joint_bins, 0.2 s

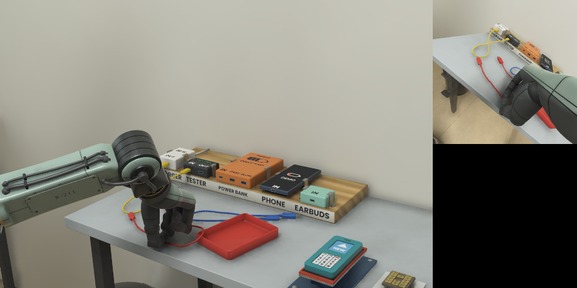R joints 16 -4 106 29 -81 -44, 495 3 0, -7 8 -99, 86 51 -2, 0, tips 22 51 130, 25 65 131, 8 54 76, -14 52 67. Torso joints 688. Base. Camera 80 -916 543, 48 81 -32, 85 -52 -3

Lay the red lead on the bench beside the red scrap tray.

128 128 128 128 128 128 1 126 112 134 125 142 135 128 127 135 128 126 133 128 128 128 128
